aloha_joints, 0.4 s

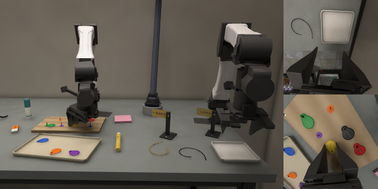R joints 20 -1 132 58 102 -51, 247 -305 25, -8 -25 -97, -95 31 0, 30. L joints 1 29 73 83 91 0, 397 297 106, -7 2 -100, 1 100 2, 75. Camera 1035 118 370, -95 -16 -25, -17 99 1
[0.016, 0.500, 1.274, 1.441, 1.587, 0.008, 1.00, 0.348, -0.013, 2.309, 1.009, 1.780, -0.891, 0.41]

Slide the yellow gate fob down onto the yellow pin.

[0.016, 0.500, 1.274, 1.441, 1.587, 0.008, 1.00, 0.348, -0.007, 2.304, 1.004, 1.791, -0.891, 0.56]
